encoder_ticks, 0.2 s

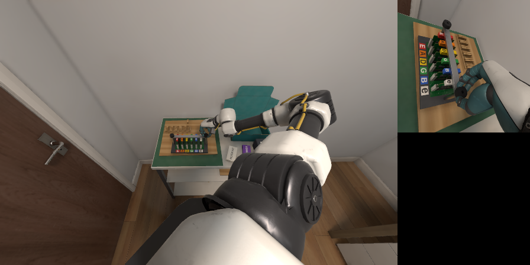R joints -44 83 105 38 -16 41, 363 -478 122, 0 1 -100, 99 12 0, 16, tips 14 31 124, 25 61 125, 5 63 125, -10 42 56, -22 41 51. Torso joints 458. Base. Head -47 49. Camera 42 -64 755, 44 -48 -76, -74 -68 0
1547,2994,3247,2485,1870,2516,16,14,31,124,25,61,125,5,63,125,-10,42,56,-22,41,51,458,0,0,2048,1509,2610

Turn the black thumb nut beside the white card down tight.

1577,2946,3263,2397,1791,2615,1,16,54,116,22,50,121,6,51,120,-10,42,56,-21,41,51,457,0,0,2048,1509,2610
